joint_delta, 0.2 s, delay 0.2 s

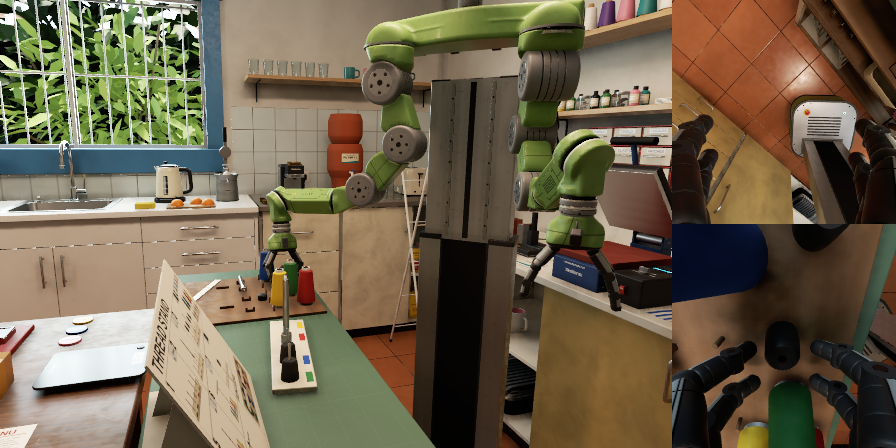R joints 90 -19 49 57 149 113 -85, 107 -533 42, 9 11 -99, -74 67 0, 49, tips 19 -32 147, 18 33 147, -18 32 146, -18 -32 147. L joints 18 -39 64 90 64 -152 136, 357 287 208, 0 0 -100, 0 -100 0, 126, tips 18 74 147, 18 -74 147, -18 -74 147, -18 74 147. Torso joints 848. Base. Camera 1263 288 484, -86 -47 -18, -48 88 1

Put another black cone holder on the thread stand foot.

R500499500501500500500474t500514500i500487500m500487500r500513500
